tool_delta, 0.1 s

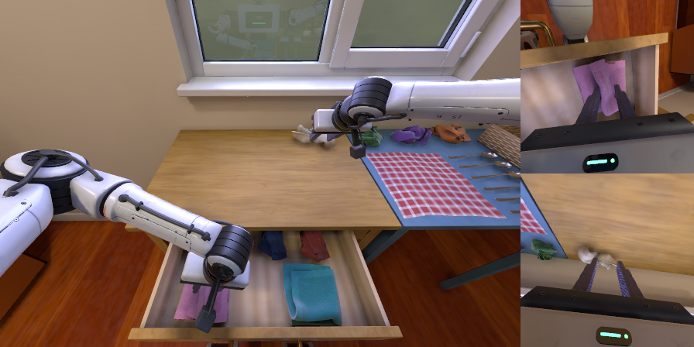R 197 330 498, 0 74 67, -100 0 0, 46. L -141 535 120, -36 93 0, -93 -36 2, 35. Base. Head 0 45. Camera 1288, 0 71 71, 100 0 0

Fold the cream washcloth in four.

R500500500 L501506500508500500516 B500500500
